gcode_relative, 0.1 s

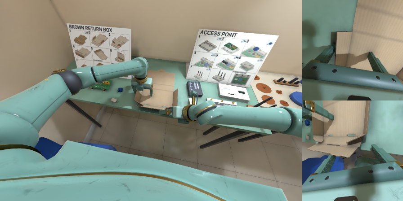R 384 -45 872, 32 46 -83, 28 -88 -38, 107. L 511 139 833, 0 -2 -100, -1 -100 2, 95. Base. Camera 136 13 1351, 53 10 -84, 19 -98 0

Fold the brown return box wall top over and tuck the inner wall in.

T1 G91 G1 X11.1 Y-0.4 Z2.0 A1.2 B1.2 C2.1 S107.1
T2 G91 G1 X0.5 Y-1.4 Z-0.5 A0.0 B0.0 C0.0 S95.4
